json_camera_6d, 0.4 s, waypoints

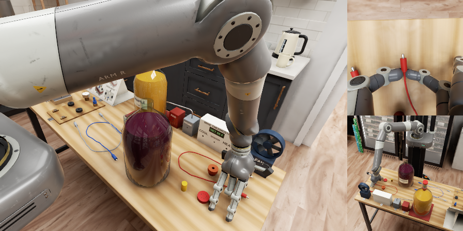R 229 276 690, 8 92 39, -71 32 -63, 4, tips 0 -17 158, 30 108 170, 0 11 160, -30 115 165. Base. Camera 610, 6 -83 -56
{"arm": {"position": [0.229, 0.276, 0.690], "rotation": [0.700, 0.224, -0.678, -0.709, 0.323, -0.626], "gripper": 0.004, "thumb": [0.000, -0.017, 0.158], "index": [0.030, 0.108, 0.170], "middle": [0.000, 0.011, 0.160], "ring": [-0.030, 0.115, 0.165]}, "base": [0.000, 0.000, 0.000]}

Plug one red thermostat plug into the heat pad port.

{"arm": {"position": [0.230, 0.255, 0.675], "rotation": [0.698, 0.221, -0.681, -0.711, 0.334, -0.620], "gripper": 0.000, "thumb": [0.000, -0.014, 0.156], "index": [0.030, 0.110, 0.169], "middle": [0.000, 0.006, 0.158], "ring": [-0.030, 0.102, 0.172]}, "base": [0.000, 0.000, -0.001]}
